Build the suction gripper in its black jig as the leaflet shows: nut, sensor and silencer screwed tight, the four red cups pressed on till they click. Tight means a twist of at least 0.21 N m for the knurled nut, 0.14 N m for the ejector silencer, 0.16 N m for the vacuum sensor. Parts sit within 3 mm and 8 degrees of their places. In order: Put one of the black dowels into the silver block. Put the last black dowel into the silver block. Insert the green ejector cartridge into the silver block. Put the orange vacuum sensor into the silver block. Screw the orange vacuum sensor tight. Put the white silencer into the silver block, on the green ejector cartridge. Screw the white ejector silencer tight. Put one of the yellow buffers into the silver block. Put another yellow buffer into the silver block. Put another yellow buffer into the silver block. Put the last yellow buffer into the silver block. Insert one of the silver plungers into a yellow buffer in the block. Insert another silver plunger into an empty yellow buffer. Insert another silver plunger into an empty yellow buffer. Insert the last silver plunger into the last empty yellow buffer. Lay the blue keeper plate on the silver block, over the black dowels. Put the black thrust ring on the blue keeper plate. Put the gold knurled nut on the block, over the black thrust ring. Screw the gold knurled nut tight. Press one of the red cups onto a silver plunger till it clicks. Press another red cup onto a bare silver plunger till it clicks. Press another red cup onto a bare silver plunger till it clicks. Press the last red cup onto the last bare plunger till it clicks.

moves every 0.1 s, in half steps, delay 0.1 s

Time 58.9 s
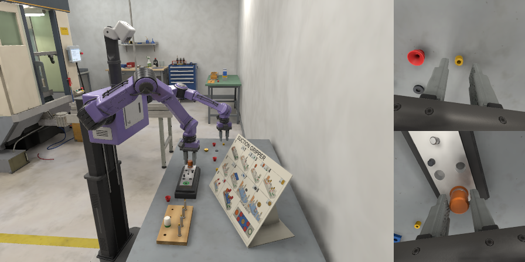C520 R490652551500600500400500504034e450538507 L544661657500600500598500518034e470579685

R500500498500366500500
R500500500500366500500
R500500500500366500500e509544450
R500500500500366498500
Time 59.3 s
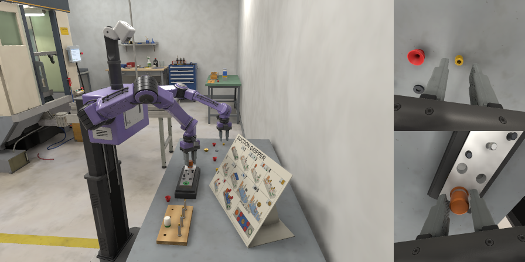C520 R490652551499600500429499429034e452545497 L544661657500600500598500518034e470579685

R500500500502366498500
R498502500502366500500e502544459
R500500500500368500500
R500500500500368500500e501546467
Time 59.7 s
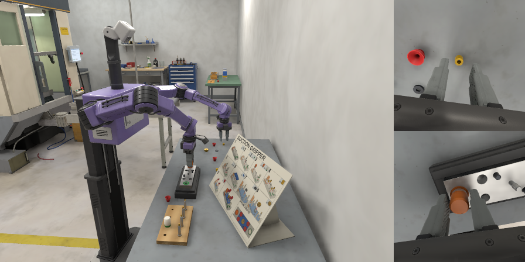C520 R490652551500600500504500400034e453553490 L544661657500600500598500518034e470579685

R500500500500366500500
R500500500500366500500
R500500500500374500500e498538476
R500500500500412500500
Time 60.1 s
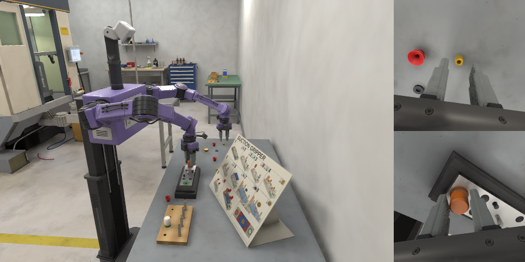C520 R490652551500600500575500434034e453560486 L544661657500600500598500518034e470579685

hold
hold
R500500500500498500481
hold
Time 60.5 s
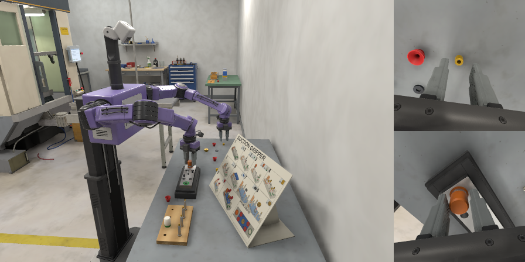C520 R490652551500600500587500450026e453562485 L544661657500600500598500518034e470579685

hold
hold
R500500500500508500500
R500500500500542500500
R500500500500582500500e500476510
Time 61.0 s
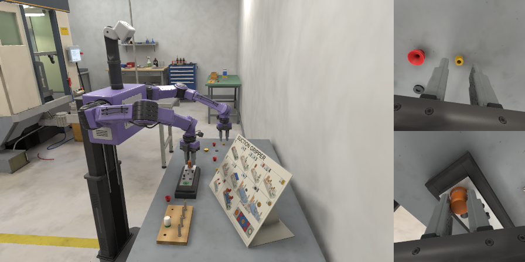C520 R490652551500600500586500448026e453561485 L544661657500600500598500518034e470579685

R500500500500612500500
R500500500500622500500
R500500500500624500500e499462522
R500500500500622500500
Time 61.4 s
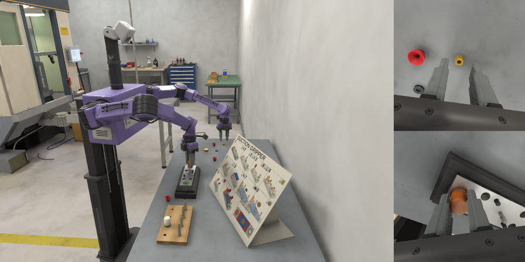C520 R490652551500600500536500407026e453555489 L544661657500600500598500518034e470579685

R500500500500622500500
R500500500500622500500e497462531
R500500500500624500500
R500500500500624500500
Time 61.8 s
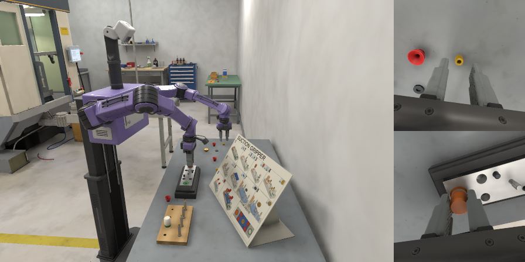C520 R490652551500600500462500407026e452548494 L544661657500600500598500518034e470579685

R500500500500622500500e494460539
R500500500500622500500
R500500500500622500500
R500500500500622500500e491466548
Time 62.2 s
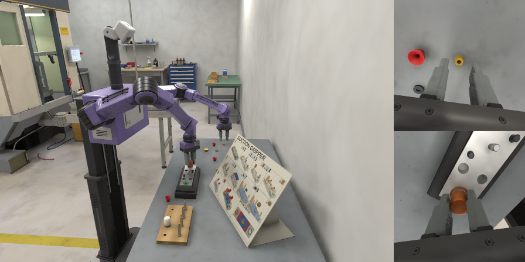C520 R490652551500600500409500459026e451541502 L544661657500600500598500518034e470579685

R500500500500622500500
R500500500500622500500
R500500500500622500500
R500500500500616500500
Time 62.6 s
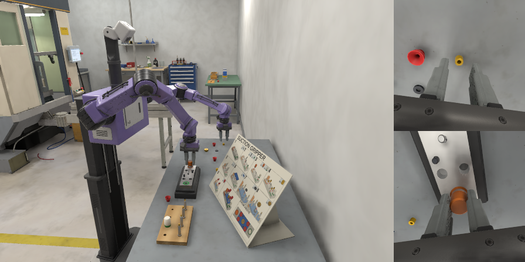C520 R490652551500600500405500532026e449535511 L544661657500600500598500518034e470579685

R500500500500582500500
hold
hold
hold
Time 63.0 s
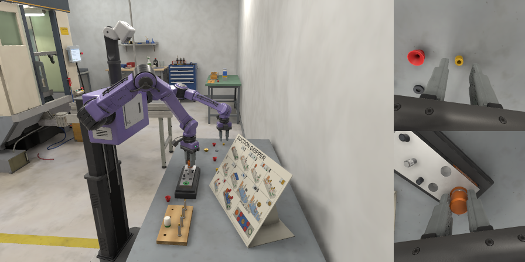C520 R490652551500600500429500570026e448533516 L544661657500600500598500518034e470579685

R500500500500500500510
R500500500500500500507
hold
hold
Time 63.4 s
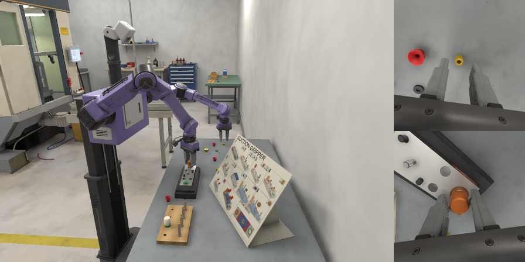C520 R490652551500600500429500571033e448533516 L544661657500600500598500518034e470579685

R500500498500492500500
R500500500500458500500e508512474
R498500500500418500500
R500500500500388500500
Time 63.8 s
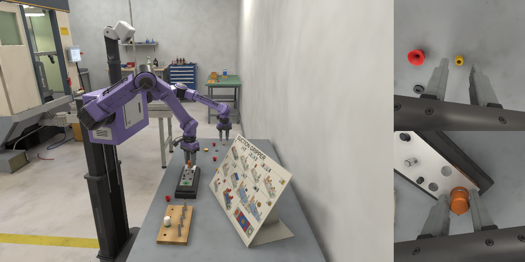C520 R490652551500600500420500560033e449535513 L544661657500600500598500518034e470579685

R500500498500378500500
R500500500500378500500
R500500500500378500500
R500500500500378500500e510538448
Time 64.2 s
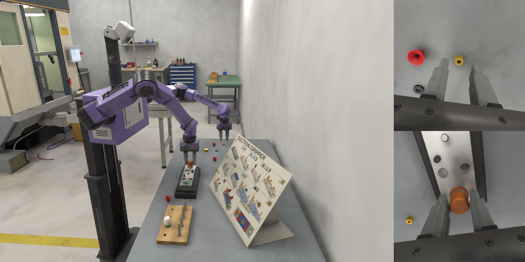C520 R490652551500600500400500491033e451540504 L544661657500600500598500518034e470579685

R500500500500378500500
R500500500500378500500
R500500500500378500500
R498500500502378500500e504542459
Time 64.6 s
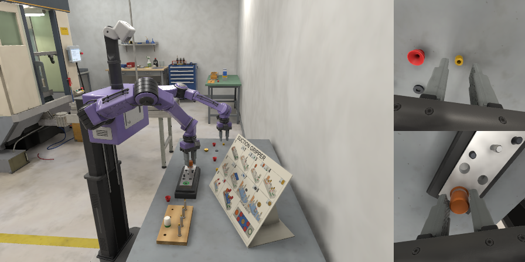C520 R490652551499600500434499425033e452547496 L544661657500600500598500518034e470579685

R500500500502378500500
R500500500502378500500
R500500498500378498500e501542469
R500500498500378498500
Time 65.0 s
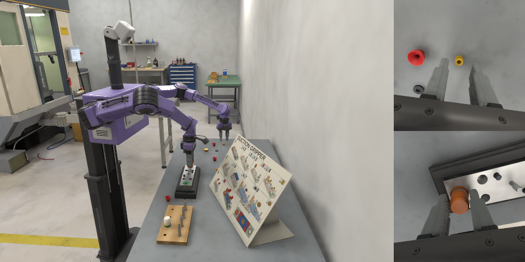C520 R490652551500600500503500400033e453554489 L544661657500600500598500518034e470579685

R498500500500378500500
R500500500500378500500
R500500500500384500500e499536480
R500500500500420500500
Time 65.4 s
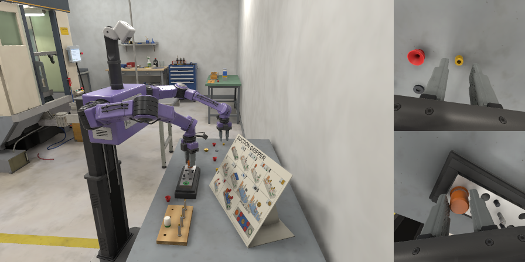C520 R490652551500600500571500429033e453560485 L544661657500600500598500518034e470579685

R500500500500460500500
hold
R500500500500498500481
hold
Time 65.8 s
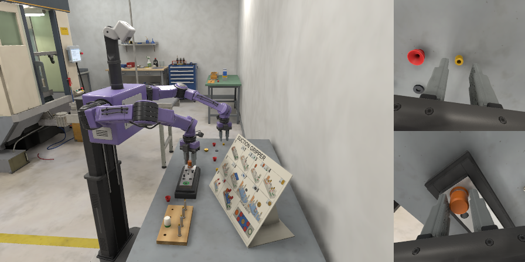C520 R490652551500600500587500450032e453562485 L544661657500600500598500518034e470579685

hold
hold
R500500500500508500500
R500500500500542500500
R500500500500582500500e499478508
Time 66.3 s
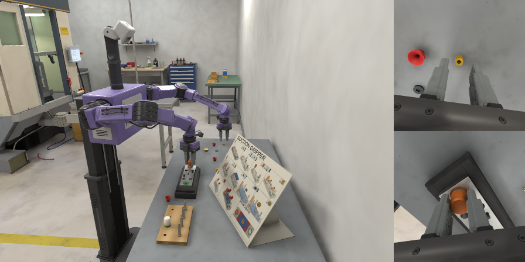C520 R490652551500600500585500448026e453562485 L544661657500600500598500518034e470579685

R500500500500612500500
R500500500500622500500
R500500500500622500500
R500500500500622500500e500464526
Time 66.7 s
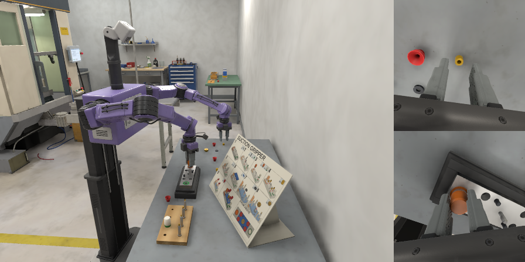C520 R490652551500600500536500407026e453555489 L544661657500600500598500518034e470579685

R500500500500622500500
R500500500500624500500
R500500500500624500500e497462533
R500500500500622500500
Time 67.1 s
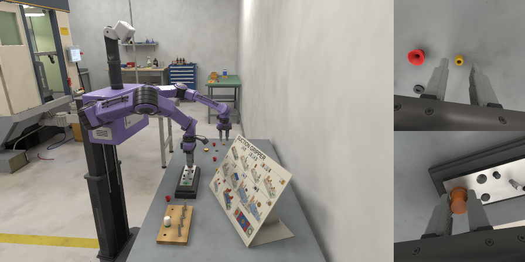C520 R490652551500600500462500407026e452549494 L544661657500600500598500518034e470579685

R500500500500622500500
R500500500500622500500
R500500500500622500500e492464544
R500500500500622500500
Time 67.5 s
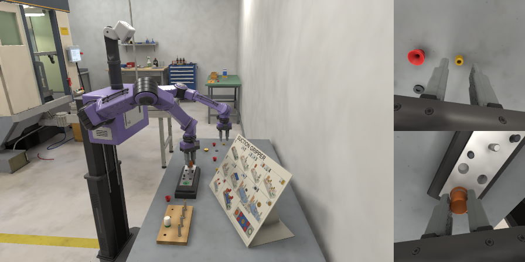C520 R490652551500600500409500459026e451542501 L544661657500600500598500518034e470579685

R500500500500622500500
R500500500500624500500
R500500500500624500500
R500500500500616500500e489478550
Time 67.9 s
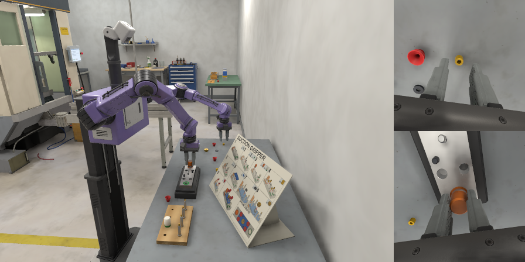C520 R490652551500600500405500532026e449536511 L544661657500600500598500518034e470579685

R500500500500580500500
R500500500500540500500
hold
hold
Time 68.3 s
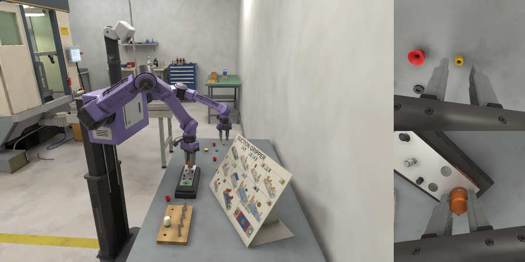C520 R490652551500600500429500570026e448534515 L544661657500600500598500518034e470579685

hold
R500500500500500500510
R500500500500500500508
hold
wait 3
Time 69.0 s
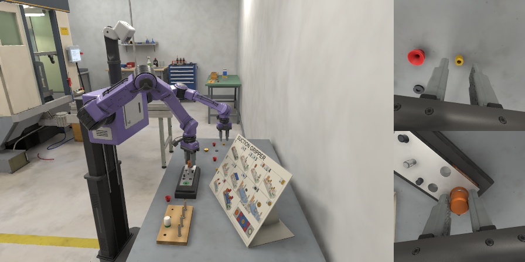C520 R490652551500600500429500570034e448534515 L544661657500600500598500518034e470579685

R500500500500482500500
R500500500500448500500
R500500500500418500500
R500500498500402500500
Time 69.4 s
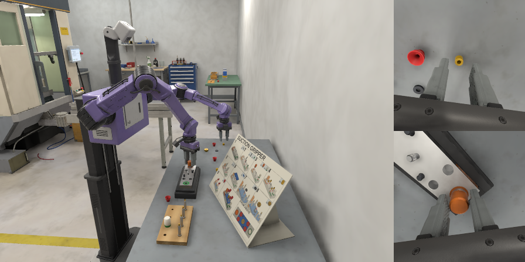C520 R490652551500600500414500550034e449535512 L544661657500600500598500518034e470579685

R500500498500400500500
R500500498500400500500
R498500500500400500500e509530454
R498500500500398500500
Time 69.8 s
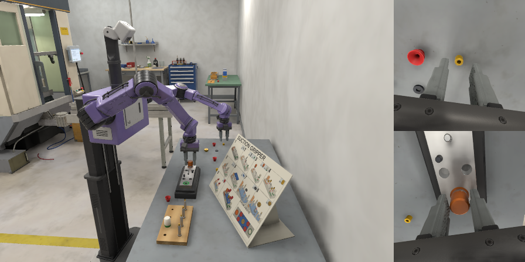C520 R490652551500600500400500491034e451540504 L544661657500600500598500518034e470579685

R500500500500418500500
R500500500500452500500
R500500500500482500500
hold
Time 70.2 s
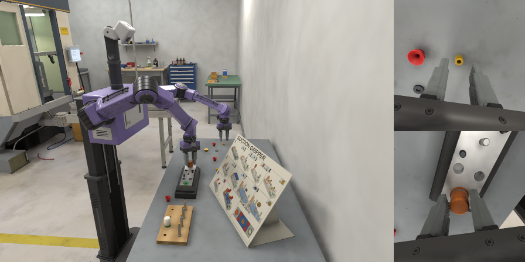C520 R490652551500600500411500455034e452543500 L544661657500600500598500518034e470579685

R500500500500500500481
hold
hold
hold
R500500500500518498500
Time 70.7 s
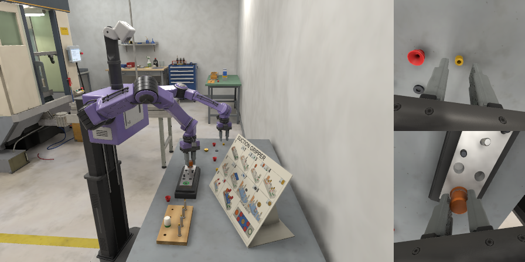C520 R490652551500600500411500455026e452543500 L544661657500600500598500518034e470579685

R500500500500548500500
R500500500500576500500
R500500500500590500500e493476531
R500500500500594500500
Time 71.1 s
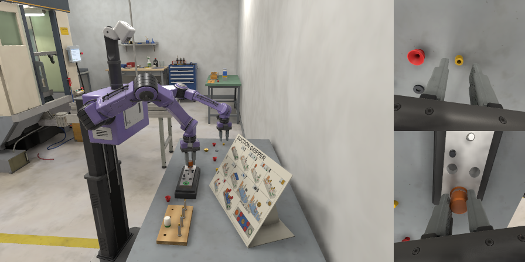C520 R490652551500600500401500489027e451540504 L544661657500600500598500518034e470579685

R500500498500594500500
R500500498500578500500
R500500498500548500500
hold
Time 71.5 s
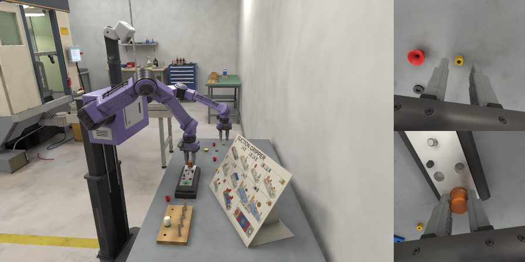C520 R490652551500600500406500535026e449537509 L544661657500600500598500518034e470579685

hold
hold
R500500500500502500510
R500500500500502500509
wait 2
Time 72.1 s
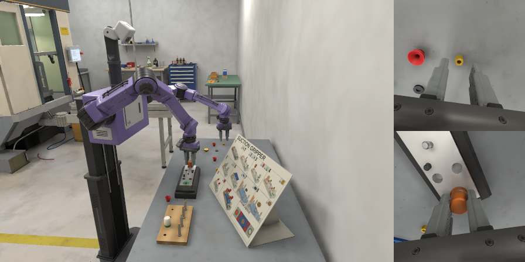C520 R490652551500600500407500536031e449536510 L544661657500600500598500518034e470579685

hold
hold
R500488500
R500466500
R496444486500500500510
